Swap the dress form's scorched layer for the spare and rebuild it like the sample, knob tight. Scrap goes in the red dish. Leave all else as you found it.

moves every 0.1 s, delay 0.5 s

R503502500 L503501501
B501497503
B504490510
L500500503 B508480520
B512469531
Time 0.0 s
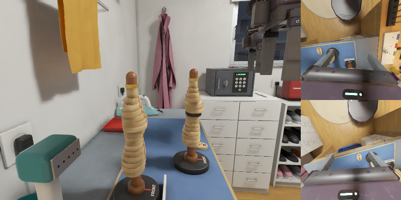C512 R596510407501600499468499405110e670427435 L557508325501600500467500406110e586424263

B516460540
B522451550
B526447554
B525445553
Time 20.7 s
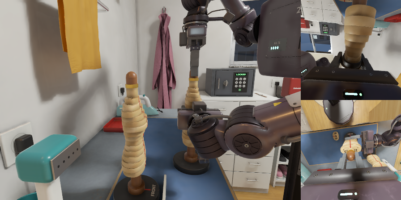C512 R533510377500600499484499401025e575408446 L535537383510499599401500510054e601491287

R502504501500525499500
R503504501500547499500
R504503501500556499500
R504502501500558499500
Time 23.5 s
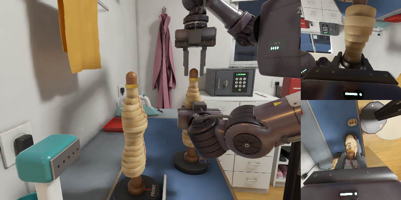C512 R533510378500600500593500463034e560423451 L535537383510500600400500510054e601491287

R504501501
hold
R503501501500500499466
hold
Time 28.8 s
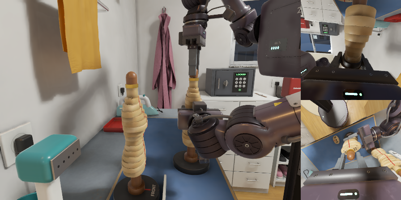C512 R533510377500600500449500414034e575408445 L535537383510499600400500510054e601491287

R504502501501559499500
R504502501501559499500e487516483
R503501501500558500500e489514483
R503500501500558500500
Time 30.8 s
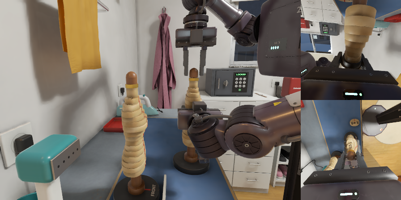C512 R533510377500600500597500474034e560422451 L535537383510500599401500510054e601491287

hold
hold
R504501500500500500500
hold
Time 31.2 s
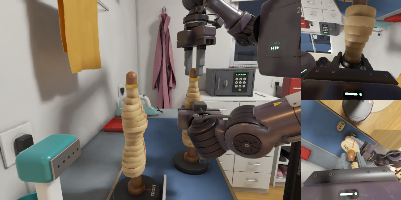C512 R533510377500600500543500410034e559423451 L535537383510500599401500510054e601491287

hold
R503501501500500499466
hold
hold
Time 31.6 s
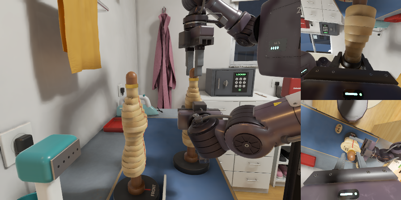C512 R533510378500600500534500406034e559424452 L535537383510500599400500510054e601491287

hold
hold
hold
R504501501500487500500e498502480
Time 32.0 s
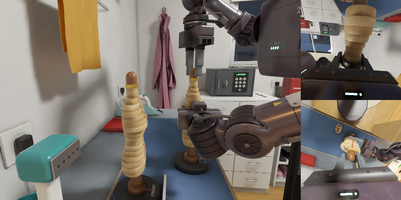C512 R533510377500600500534500406034e559424452 L535537383510500600400500510054e601491287

R504500501500464500500e502497479
R504500501500448499500e504495478
R504499501500443500500e505495477
R504498501500442500500e505495477
R503498501500442500500e504495476
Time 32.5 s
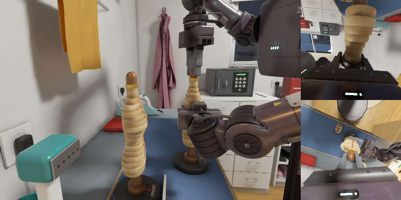C512 R533510377500600500534500406024e559424452 L535537383510499600400500510054e601491287

R503498501500442500500
R503498501500443500500
R503498501500443500500e506496475
R503498501500442500500
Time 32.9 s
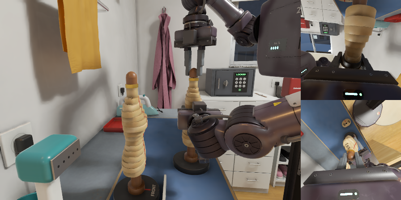C512 R533510377500600500586500450024e563419451 L535537383510499599401500510054e601491287

R503498501500442500500
R503498501499443500500e493508481
R503498501499443500500e487513484
R503498501500442500500e489511482
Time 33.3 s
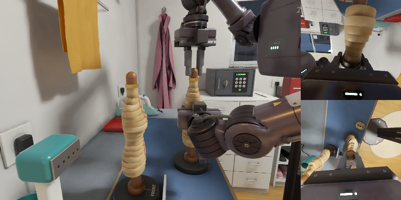C512 R533510377500600500593500536024e568414448 L535537383510499599401500510054e601491287

R503498501500442500500e490510481
R503498501499442499500e488511483
R503498501499443499500e489510482
R503498501500443500500e490510481
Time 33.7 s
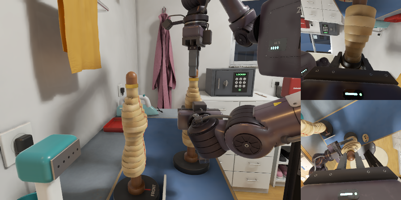C512 R533510377500600500531500595024e573410446 L535537383510499599401500510054e601491287

R503498501500442500500e489511482
R503498501499442499500e489510482
R503498501499442499500e489510482
R503498501500443500500e488511482
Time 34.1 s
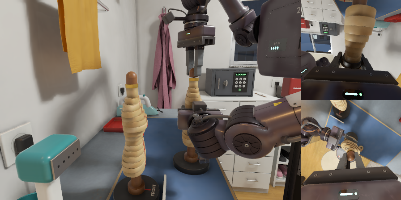C512 R532510377500600500446500584024e573410446 L535537383510499599401500510054e601491287

R503498501500443500500e490510481
R503498501500442500500e491509481
R503498501500442500500e489510482
R503498501500442499500
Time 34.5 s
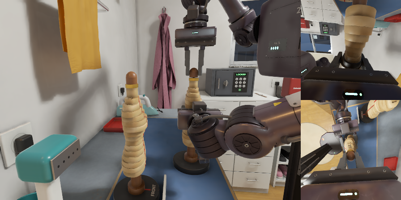C512 R532510377500600500401500511024e573410446 L535537383510499599401500510054e601491287

R503498501500456499500
R503498501500479500500
hold
hold
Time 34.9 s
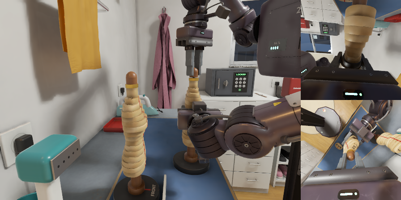C512 R533510377500600500429500430024e574409446 L535537383510500599401500510054e601491287

R503498501500501500510
hold
hold
hold
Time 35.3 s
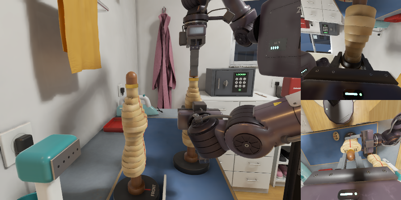C512 R533510377500600500484500401024e576407445 L535537383510499599401500510054e601491287

R503501502500505499500
R503503502500525499500
R503504502500547499500
R503504502500557499500
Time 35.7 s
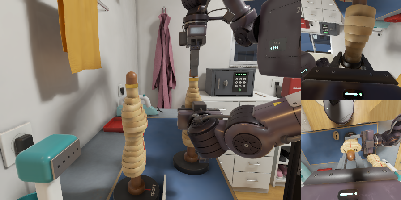C512 R532510377500600500484500401030e576407445 L535537383510500599401500510054e601491287

R503502502500558499500
R503501501500558500500
R504501501500558500500
R504502502500558499500
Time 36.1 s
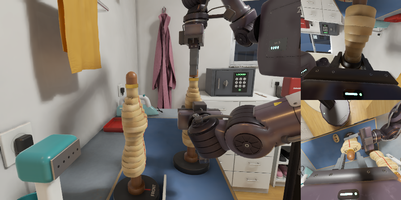C512 R533509377500600500459500409034e575408445 L535537383510500600400500510054e601491287

R504502502500558499500
R503501501501558499500
R504501501501558499500e485519482
R504502501500558500500e489514483
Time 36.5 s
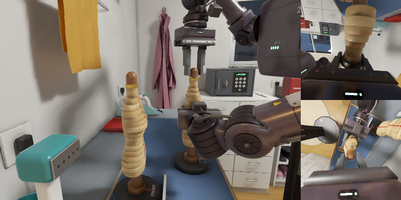C512 R533510377500600500403500474034e568414449 L535537383510500599400500510054e601491287

R504502501500558500500e492511483
R503501501500558499500e494508481
R503500501500558499500e495507481
R503500501501559500500e495506481
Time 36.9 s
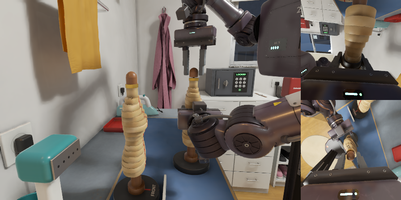C512 R532510378500600500419500559034e561421451 L535537383510500599400500510054e601491287

R504501501501559499500e495506481
R504502501500558499500e493509482
R504502501500558500500e494508482
R504501502500558499500e493509482
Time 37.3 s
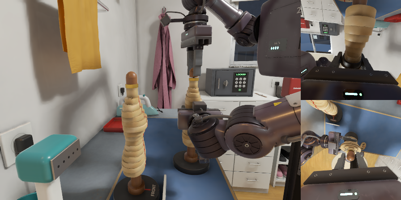C512 R533510377500600500494500600034e560422451 L535537383510500600400500510054e601491287

R503501501500558499500e494508481
R503502501500558499500e494508481
R504501501501558499500e493509481
R504501501501558499500e494508481
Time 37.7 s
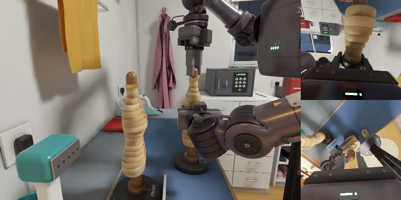C512 R533510377500600500574500567034e560422451 L535537383510499599400500510054e601491287

R504501501500558500500e493509482
R504501501500558500500e492510483
R504502501500554499500e492510482
R503502501500534499500e493509482
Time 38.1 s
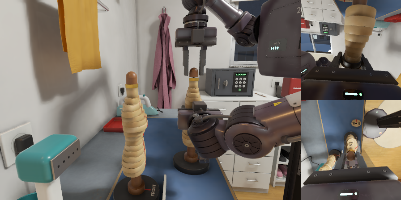C512 R533510377500600500599500485034e560422451 L535537383510500599400500510054e601491287

R503501501500512499500
hold
hold
R504502502500500500466
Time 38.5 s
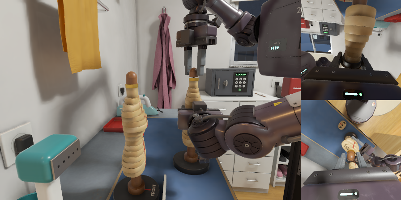C512 R533510377500600500552500414034e560423451 L535537383510500600400500510054e601491287

hold
R504501501
hold
R503501501500500499500
hold
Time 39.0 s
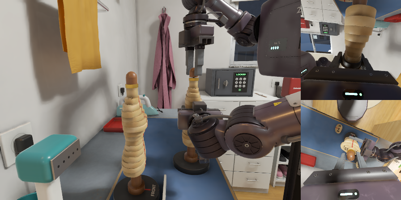C512 R533510377500600500534500406034e559423451 L535537383510500600400500510054e601491287

R504501501500496499500
R504500501500476499500
R503500501500454499500e503497479
R503499501500444500500
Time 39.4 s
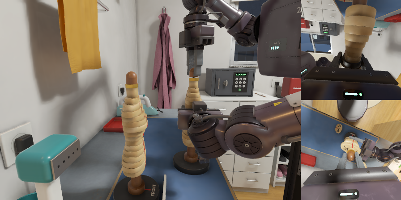C512 R533510377500600500534500406025e559423451 L535537383510499599400500510054e601491287

R503499501500442500500
R503498501500442499500e505494477
R503498501500442500500
R504498501500442500500
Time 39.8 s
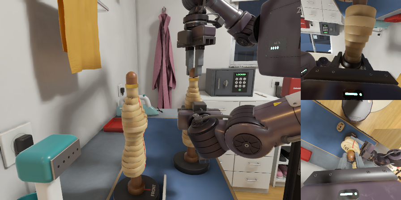C512 R533510378500600500557500418025e560423451 L535537383510499599401500510054e601491287

R503498501500443500500e506496475
R503498501500443500500
R504498501500442500500
R504498501500442499500e494507480
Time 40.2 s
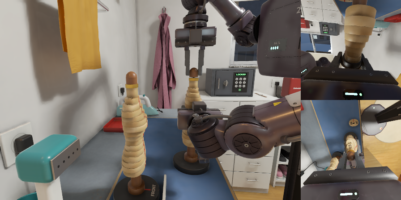C512 R533510378500600500600500492025e565417450 L535537383510500599401500510054e601491287

R504498501500442499500e490510481
R503498501499443499500e490510482
R504498501499443500500e488511482
R504498502500442500500e488511482
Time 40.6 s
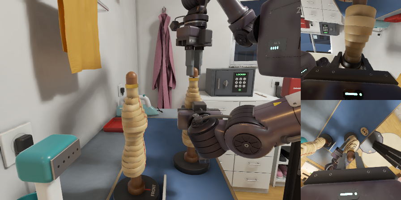C512 R532510378500600500569500572025e572411447 L535537383510500599401500510054e601491287

R504498502500442499500e489510481
R504498502500443499500e489510481
R504498502500443500500e489511481
R504498502500442500500e489511482
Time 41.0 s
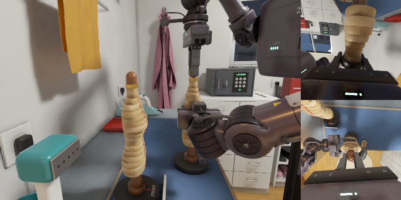C512 R532510377500600500488500599025e573410446 L535537383510499599401500510054e601491287

R503498502500442499500e489511482
R503498502500443499500e488511482
R503498502500443500500e490509481
R503498502500442500500e490509481
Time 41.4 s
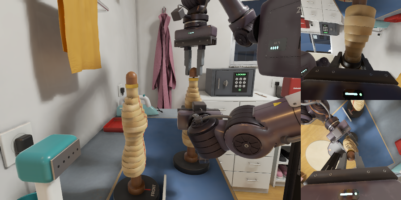C512 R532510377500600500415500553025e573409446 L534537383510499599400500510054e601491287

R503498502500442500500e489511481
R503498502500443499500
R503498502500447499500
R503498502500467500500
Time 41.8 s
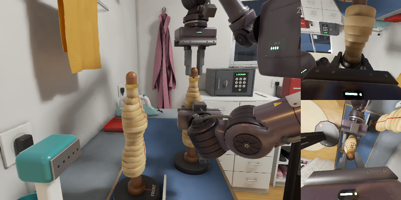C512 R533510377500600500405500468025e573410447 L535537383510499600400500510054e601491287

R503498502500489500500
hold
hold
R503498502500500500510
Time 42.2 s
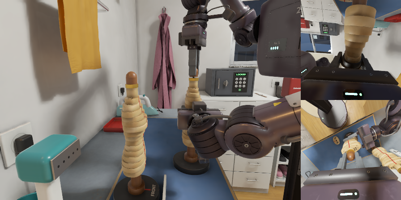C512 R533510377500600500465500406025e575409446 L535537383510499599401500510054e601491287

R503498502500500500509
hold
hold
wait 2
R502502501500513499500
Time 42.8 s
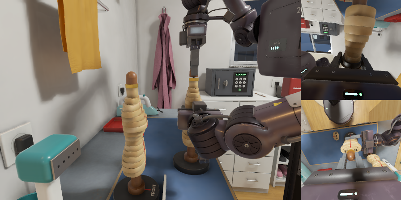C512 R533510377500600500484500401025e577407445 L535537383510499599401500510054e601491287

R502503501500535499500
R503504501500550499500
R503503501500554499500
R503501502500554500500
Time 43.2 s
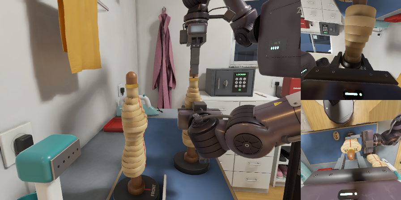C512 R533509378499600500484500401034e578407445 L535537383510500600400500510054e601491287

R503501502500554500500
R504502501500554499500
R504502501500554499500
R504501501500555500500
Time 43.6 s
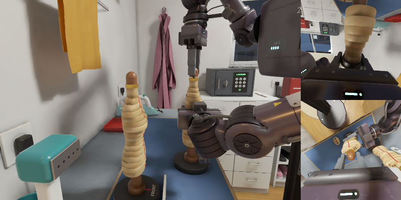C512 R533510377500600500442500418034e573410446 L535537383510499600400500510054e601491287

R504501501500555499500
R503501501500554499500
R503501501501554499500e486517483
R504501501501554499500e492510481
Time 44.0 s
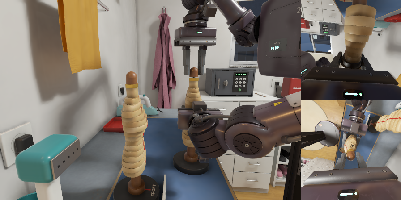C512 R533510378500600500401500487034e566415449 L535537383510500600400500510054e601491287

R504502501501554500500e495506481
R504501501500554500500e495507482
R504501501500554500500e494508483
R503501502500555499500e493509482
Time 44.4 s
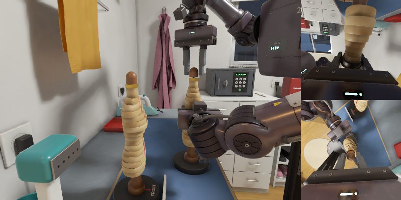C512 R533510377500600500424500564034e561422451 L535537383510500600400500510054e601491287

R503501501500555499500e495507481
R503501501500554499500e493509481
R504501501501554499500e493508481
R504502501501554499500e493508481
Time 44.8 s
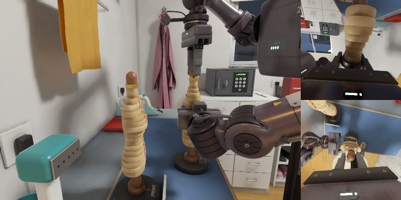C512 R533510377500600500496500600034e560422451 L535537383510499600400500510054e601491287

R504501501500554500500e495507482
R504501501500542500500e495508483
R503501501500520499500e494508482
R503502501500505499500
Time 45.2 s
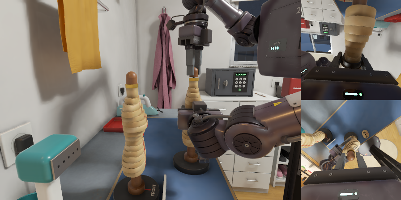C512 R533510377500600500571500571034e560422451 L535537383510500600400500510054e601491287

hold
hold
R504501501500500499466
hold
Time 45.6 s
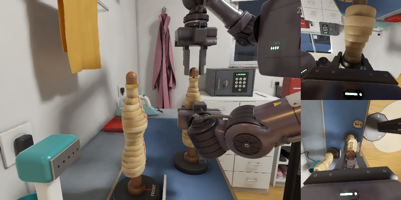C512 R533510378500600500600500503034e560422451 L535537383510500600400500510054e601491287

hold
R504501501500500500500
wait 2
R504501501500487500500
R504500501500464500500
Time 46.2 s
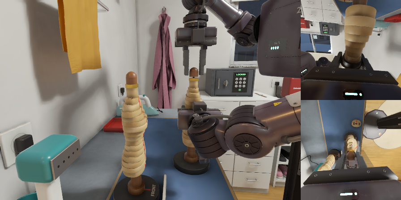C512 R533510377500600500600500498034e560422451 L535537383510500599400500510054e601491287

R504500501500449500500
R504499501500445500500e505494478
R504499501500444500500e507493477
R504499501500443500500e506495477
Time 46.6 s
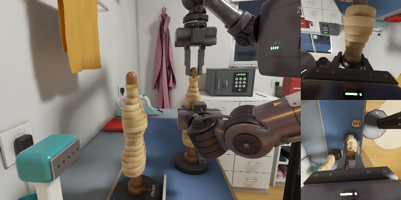C512 R533510377500600500600500499025e560422451 L535537383510499599401500510054e601491287

R504498501500443500500e505497476
R504498501499444500500e504497476
R503498501499444499500e504497476
R503498501500444500500e498503477
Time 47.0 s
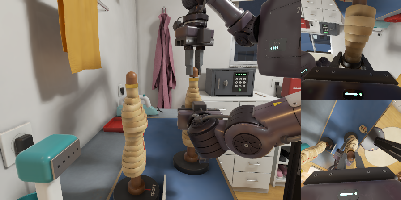C512 R533510377500600500578500562025e564418450 L535537383510499599401500510054e601491287

R503498501499444500500e492508481
R503498502499444499500e490510482
R504498502500443500500e490510481
R504499501500443500500e489511481
